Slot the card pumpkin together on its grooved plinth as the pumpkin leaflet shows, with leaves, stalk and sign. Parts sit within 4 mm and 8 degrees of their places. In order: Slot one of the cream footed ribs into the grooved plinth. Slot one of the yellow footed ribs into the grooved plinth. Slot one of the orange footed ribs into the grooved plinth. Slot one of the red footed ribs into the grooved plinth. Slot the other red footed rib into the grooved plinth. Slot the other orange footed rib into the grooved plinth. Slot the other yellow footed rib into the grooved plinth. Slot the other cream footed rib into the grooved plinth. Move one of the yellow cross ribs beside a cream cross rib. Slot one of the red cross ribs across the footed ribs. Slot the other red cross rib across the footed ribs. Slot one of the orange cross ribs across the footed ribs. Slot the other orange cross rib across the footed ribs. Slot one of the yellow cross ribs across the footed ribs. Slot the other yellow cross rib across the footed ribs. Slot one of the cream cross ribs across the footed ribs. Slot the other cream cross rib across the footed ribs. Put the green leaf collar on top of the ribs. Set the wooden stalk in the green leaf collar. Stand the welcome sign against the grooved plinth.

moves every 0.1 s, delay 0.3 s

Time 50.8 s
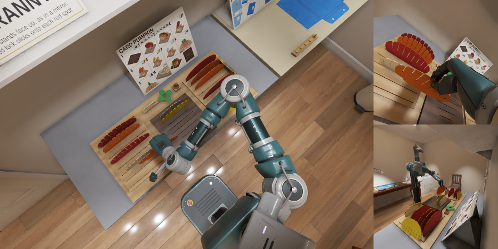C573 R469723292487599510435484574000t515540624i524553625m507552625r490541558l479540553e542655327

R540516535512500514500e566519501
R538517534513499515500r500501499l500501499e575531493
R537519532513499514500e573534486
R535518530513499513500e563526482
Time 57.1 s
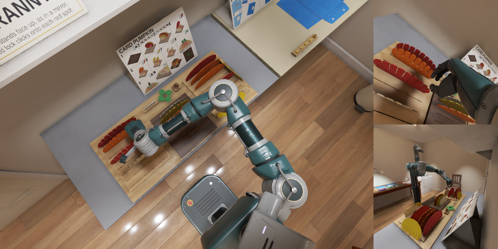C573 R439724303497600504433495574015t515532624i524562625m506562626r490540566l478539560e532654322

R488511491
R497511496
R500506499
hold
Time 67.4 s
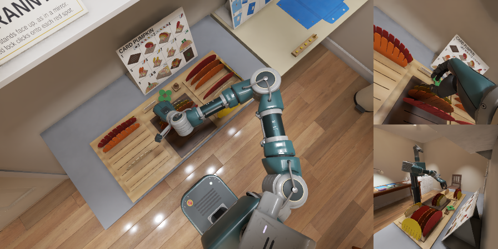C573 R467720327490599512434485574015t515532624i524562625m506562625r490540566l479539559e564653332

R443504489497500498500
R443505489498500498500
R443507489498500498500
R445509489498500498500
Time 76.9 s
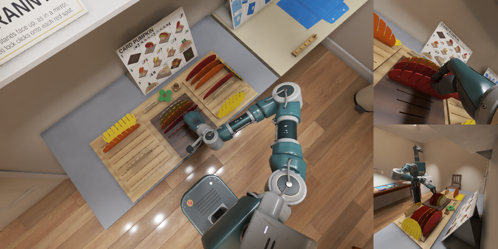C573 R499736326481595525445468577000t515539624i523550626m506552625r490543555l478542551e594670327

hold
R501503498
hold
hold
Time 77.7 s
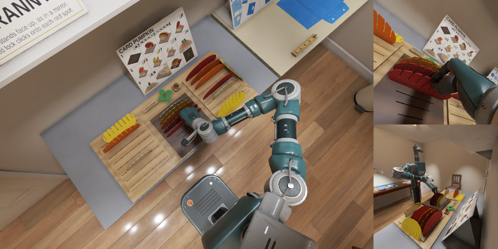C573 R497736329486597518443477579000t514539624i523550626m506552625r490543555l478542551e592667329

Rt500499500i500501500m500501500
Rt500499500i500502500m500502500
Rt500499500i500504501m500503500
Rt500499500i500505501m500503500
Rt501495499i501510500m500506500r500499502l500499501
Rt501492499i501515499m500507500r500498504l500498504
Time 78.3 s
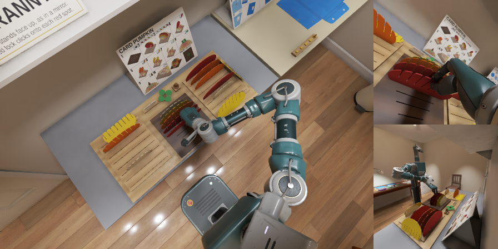C573 R497736329486597518443477579000t514536624i523550625m506553625r490543555l478542551e592667329

Rt501495500i500512499r500498507l501497504
Rt500499500i500506499r500500505l501499505
R500497499i500500501r500500503
R500489498t500502500i501498500r500500502l500500502e502492501
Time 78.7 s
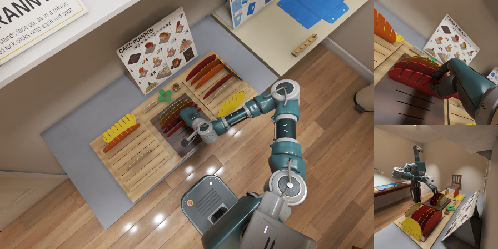C573 R497737329486597518443477579011t515532624i523557626m506559625r490542557l478541552e592667329

R497478498r500500502l500500502e501487502
R489469495500499499500r500500502e493486503
R478467493499499498500r500500502l500500502e481487505
R463475488497499498500e463491507
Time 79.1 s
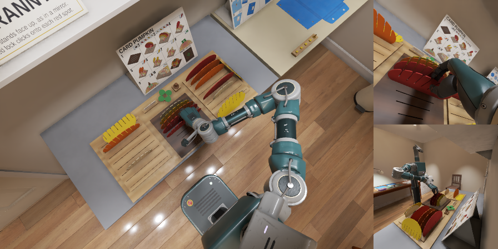C573 R497735329486597518443477579016t515531624i523563626m506562625r490541563l479540557e592666329

R451486485496498498500r500499501e451494507
R445493484496498497500r500499501e443497504
R444497485497498497500e443499500
R444499485497498497500e445501496
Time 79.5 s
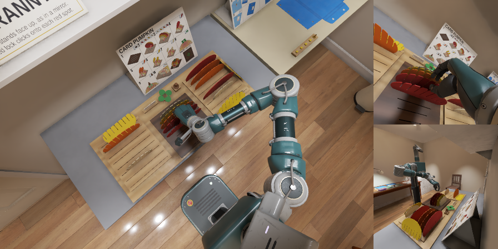C573 R489723326488598516442480579015t515532624i524562625m506562625r490541565l478539559e584661331

R444501487497498497500e447503492
R443502487496498498500e447502488
R443503488497498498500
R443503488497498498500
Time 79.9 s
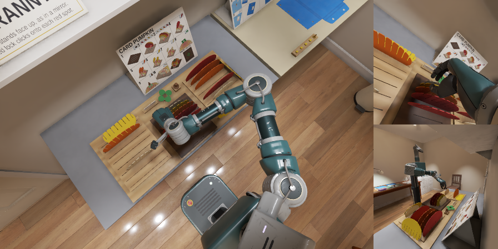C573 R466722320492599511439487578015t515532624i524562625m506562625r490540566l478539559e560660331

R445505487497498498500
R445506487498498498500e451506473
R446506487498498499500e453505470
R451507488498499499500e456505468
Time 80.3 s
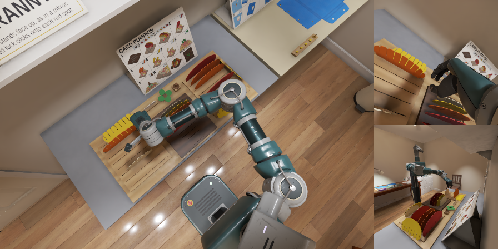C573 R443723315496600505436493577015t515532624i524562625m506562625r490540566l478539559e538662325

R460508490499499499500
R476512494
R490514498
R499509501500500501500
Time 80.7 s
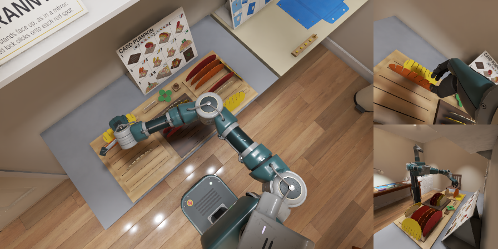C573 R421726310499600501434499575015t515532624i524562625m506562625r490540566l478539559e519664313

R501503500
hold
hold
hold
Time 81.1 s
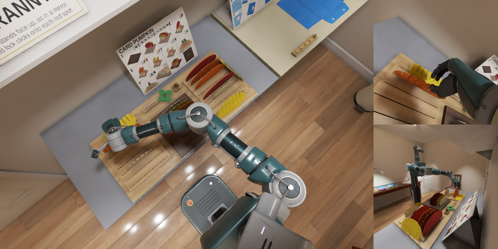C573 R414731308500600500434499575015t515532624i524562625m506562625r490540566l478539559e513667307

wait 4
R502507499t500502500i500497500m500497500
R503515498t500504500i500496500m500496500
R502518498500501500500i500496500m500496500
R500513499t500504500i500495500m500496500
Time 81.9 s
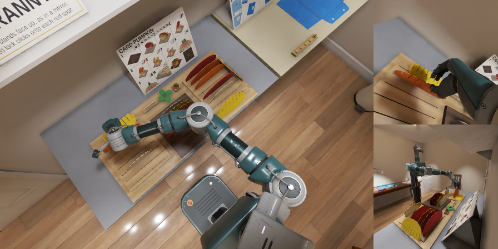C573 R415731308499600500434499575015t515532624i524562625m506562625r490540566l478539559e513667307

R500507499t500503500i500495500m500496500
R501502499t500503500i500495500m500496500
Rt500504500i500495500m500495500
Rm500495500
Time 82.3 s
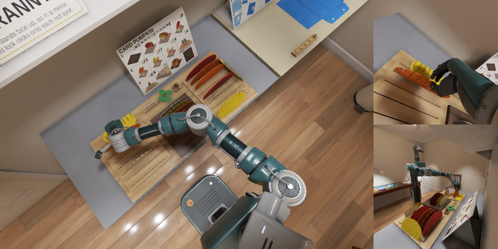C573 R415737308499600500434500575007t515535624i524557625m506558625r490540566l478539559e513671306

R500498499t500501500i499499500m499500500
R500490499t501506498i498497499m500499499r500500499
R501479499t501512495i498495497m500497497r500500497l501500497
R503464497501500501500t502514495i498493497m500494497e503479508
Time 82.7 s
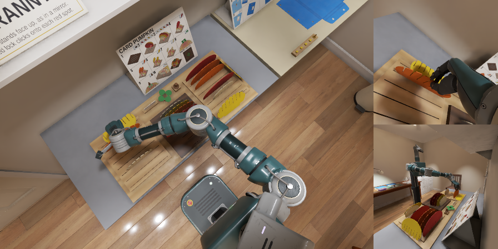C573 R415738308499600500434499575000t515538625i525552626m507553625r490540566l478539559e513671306

R508456493502500502500t501512495r500500497
R520456486506500506500t501512496i498493498m499493497r500500497l501501498
R534465479509500509500l501501498
R545477473512499512500r500500497l500500498e529490523
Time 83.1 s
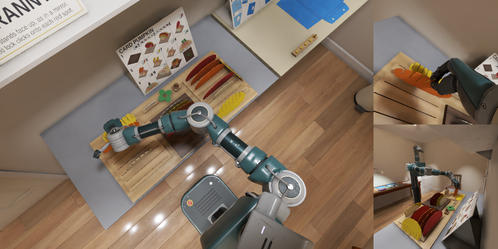C573 R416730308499600501434499575000t515540624i523552625m507553625r490540564l479539557e514667308

R549487470513499514500i499493497r500500497l500500498e527496519
R551494469513499515500e523503514
R551499470513500514500r500501497l500501498e517506510
R552503471514500514500e511510506
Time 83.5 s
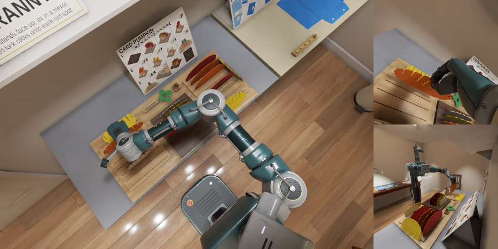C573 R427715301487598512435482574000t515540624i523552626m506552625r490540561l479540555e523659317

R552505472514499514500e506516501
R554507473514499514500r499501499l500501499e503520499
R554510476513499513500e500524495
R550513483511499511500e517543499
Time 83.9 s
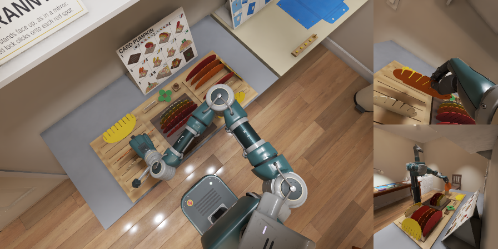C573 R448713291466589530442455568000t515540624i524551625m506552625r490541557l479541552e531661321

R547514491509499509500r500502499e544563502
R548517502507500506500e565562504
R550518512505500504500e575543505
R550519520e583523506
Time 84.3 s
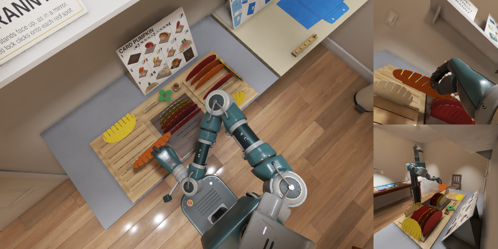C573 R468716282450575543451434557000t515540624i524551625m506552625r490541556l478542551e534672321

R548519525501500501500e590510503
R545518530500500500500e593498497
R543518533499500499500e586484495
R540517534498500498500e570472495
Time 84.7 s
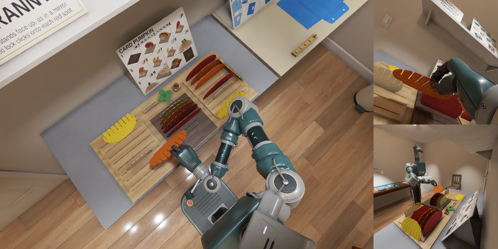C573 R488722287445568548456427552000t515540624i524551625m506552625r490543556l478542551e563690323

R537516533497500497500e557466495
R530513529497500497500e544470493
R522509521498501498500e530479494
R513505512499501498500
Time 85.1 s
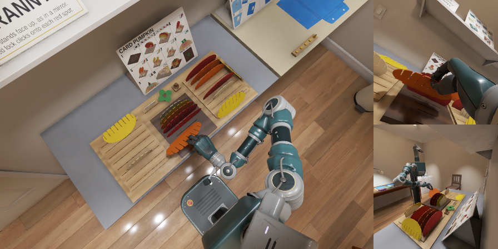C573 R506730301446570547455429553000t515540624i524551625m506552625r490543556l478542551e596686322

R505502505499500499500
hold
hold
hold
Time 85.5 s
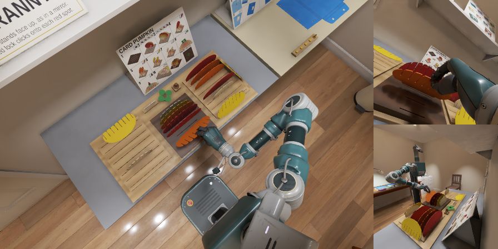C573 R515734311449573545453432556000t515540624i524551625m506552625r490543556l478542551e609677320

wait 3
R499500498
hold
R499499498
hold
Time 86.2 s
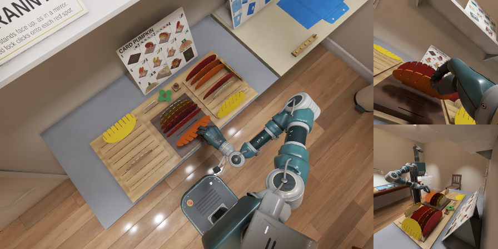C573 R516734311449573545452432556000t515540624i524551625m506552625r490543556l478542551e610676320

hold
R500504499499499501500
R500508499498498502500
R501508498498498502500
R500505499
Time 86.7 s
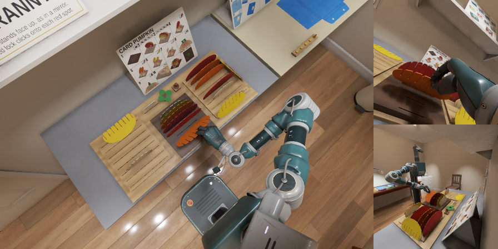C573 R515734311448573544453432556000t515540624i524551625m506552625r490543556l478542551e610676320

R497502501
R494501503
R492501503501502499500
R491501502501505498500
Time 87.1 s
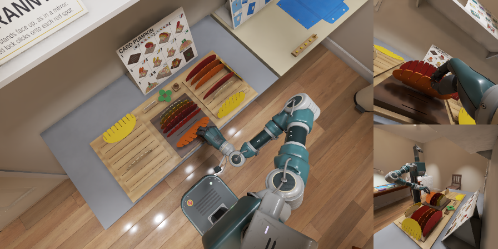C573 R515737311446573542453433557000t515540624i524551625m506552625r490543556l478542551e610676319

R490502501501507496500
R489501502501507493500
R489499506496505490500
R489495511490502488500e496483507
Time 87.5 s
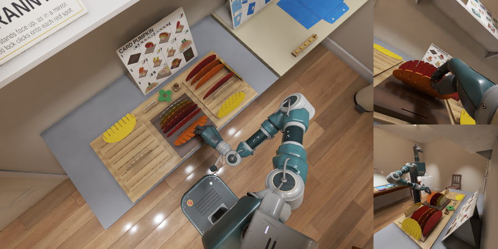C573 R512738313449574544454433558000t515540624i524551625m506552625r490543556l478542551e607678321

R489494513487500488500e500475508
R487494514486500488500
R487496513486500488500
R487498513487500489500
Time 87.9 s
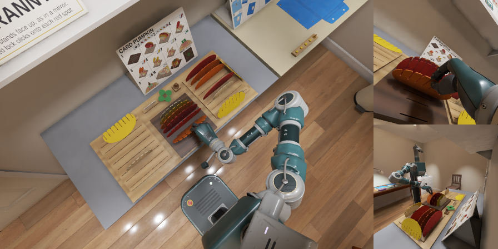C573 R508737316463584540449445566000t515540624i524551625m506552625r490543556l478542551e601678323

R489500511492500493500
R491502509
R495503505500500499500
R498503501
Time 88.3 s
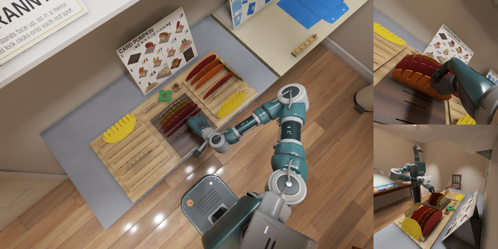C573 R503737321477594524441467574000t515540624i524551625m506552625r490543556l478542551e599670326

hold
hold
hold
Rt501506498i499497499m500496498
Rt500499500i500499500m500499500
